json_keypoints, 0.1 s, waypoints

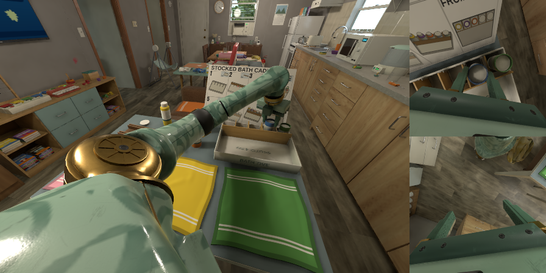R 401 -286 238, 0 0 -100, 0 100 0, 110. L 650 420 96, 34 9 -94, 27 -96 1, 42. Base. Head 62 38. Camera 142 76 433, 37 70 -61, 88 -47 0
{"right": {"points": [400.8, -286.1, 358.3, 400.6, -351.1, 238.3, 400.5, -221.1, 238.3]}, "left": {"points": [608.8, 409.4, 207.9, 658.0, 389.9, 95.8, 641.6, 449.5, 95.3]}, "base": [0.0, 0.0, 0.000], "head": [1.084, 0.662]}

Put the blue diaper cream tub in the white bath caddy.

{"right": {"points": [399.9, -286.1, 357.9, 399.8, -351.1, 237.9, 399.8, -221.1, 237.9]}, "left": {"points": [609.1, 409.9, 203.5, 656.6, 396.3, 91.3, 643.5, 444.1, 90.9]}, "base": [-0.1, 0.1, 0.000], "head": [1.070, 0.662]}
